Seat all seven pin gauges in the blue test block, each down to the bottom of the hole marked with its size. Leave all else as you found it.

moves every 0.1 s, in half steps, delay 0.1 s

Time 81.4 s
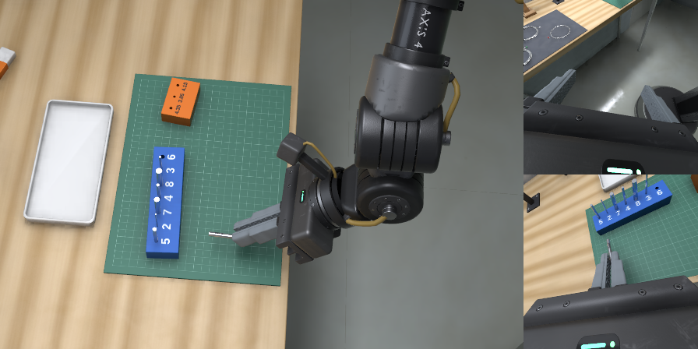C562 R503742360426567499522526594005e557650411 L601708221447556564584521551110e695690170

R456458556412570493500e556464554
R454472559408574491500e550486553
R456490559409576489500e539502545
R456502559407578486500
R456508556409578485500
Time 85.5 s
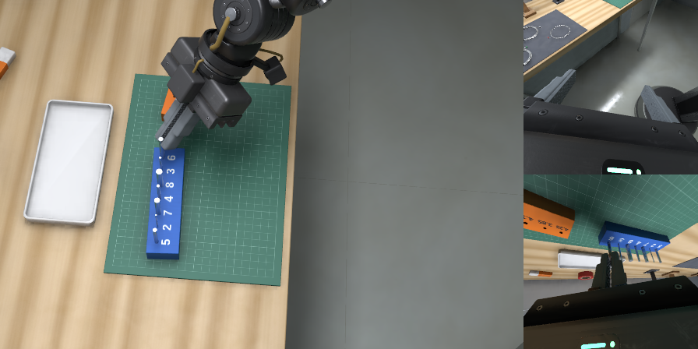C562 R481741388451581468555500417005e570659428 L600709221447556564584521551110e695690170

R500504502
hold
hold
hold
R500504500
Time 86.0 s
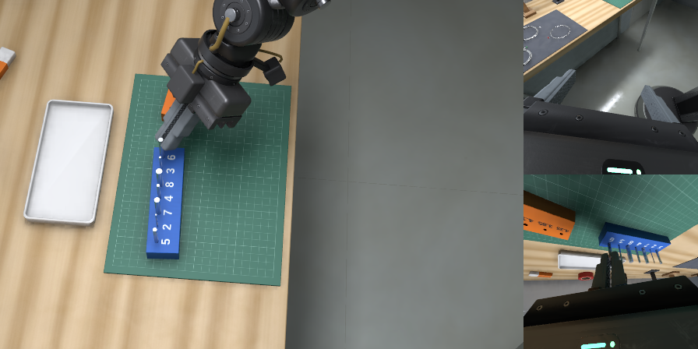C562 R481741388451581468555500417005e570659428 L600709221447556564584521551110e695690170

R500510500
R500512500
R500510502
R500506500
R500504500500500500510
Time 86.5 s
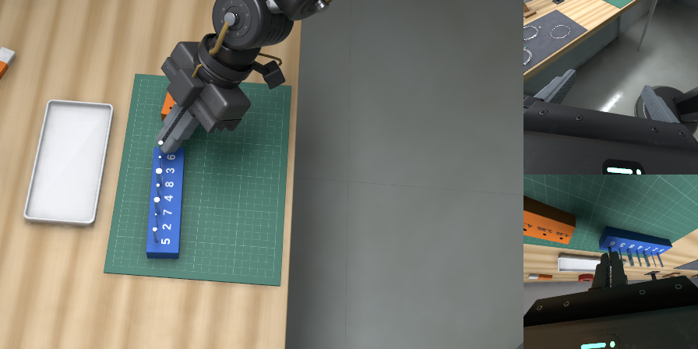C562 R480744388451581468555500417005e569660428 L600709221447556564584521551110e695690170

R500500500500500500509
hold
R500500500
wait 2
R504496501
R508492503
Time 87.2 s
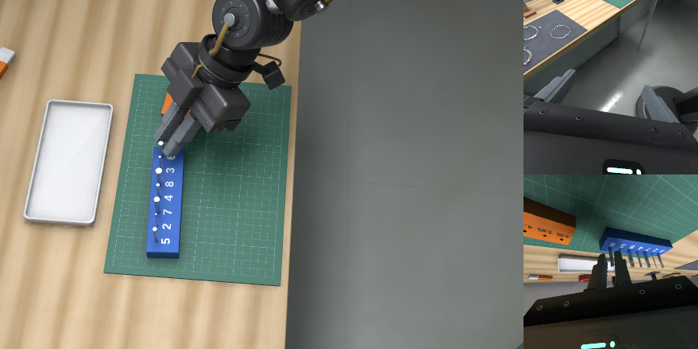C562 R480744388451581468555500417014e569660428 L600709221447556564584521551110e695690170

R514482511
R526472516
R538458525
R548448530500500498537
R551446533
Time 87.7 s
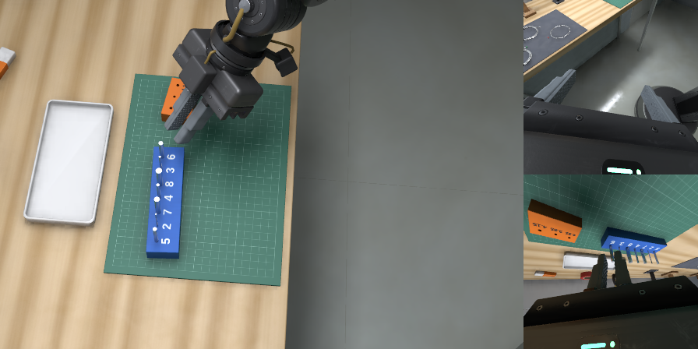C562 R486737392451581468555500416014e575649430 L600709221447556564584520551110e695690170

R550448531e547434508
R546456530e545444508
R538462527e541454507
R529470519
R518480511
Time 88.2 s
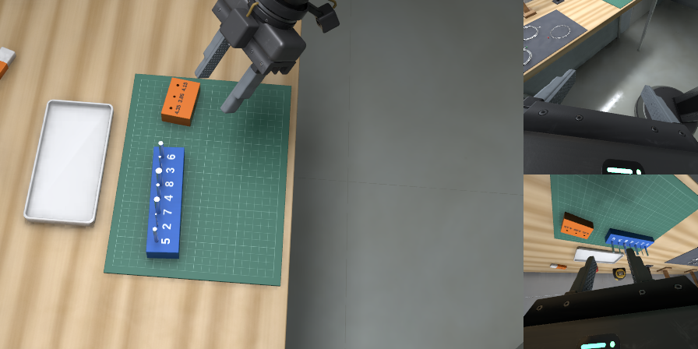C562 R498726400452582468555500416051e586636432 L601708221447556564584521551110e695690170

R509492506
R502498502
R500500500
hold
hold
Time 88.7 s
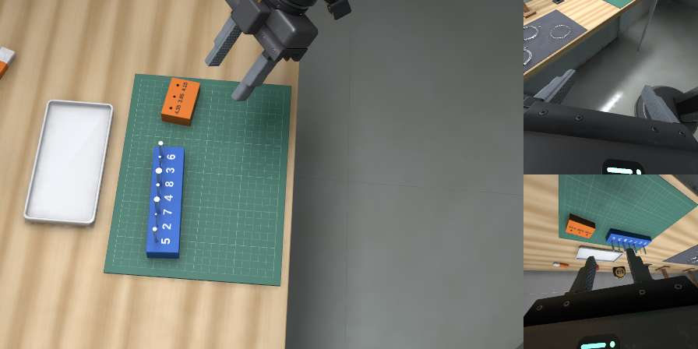C562 R499724401452582468555500417051e587635432 L600709221447556564584521551110e695690170

hold
hold
hold
hold
hold
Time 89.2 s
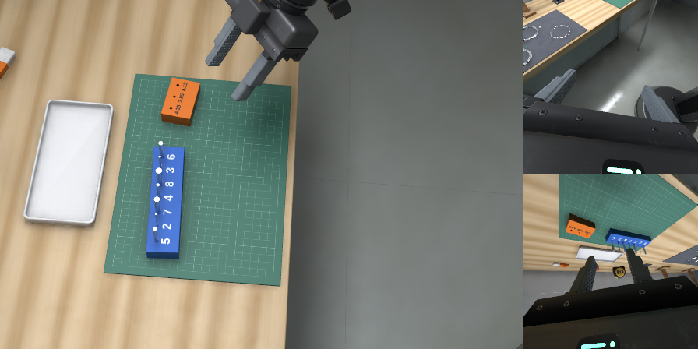C562 R499724401452582468555500417051e587635432 L600709221447556564584521551110e695690170

done
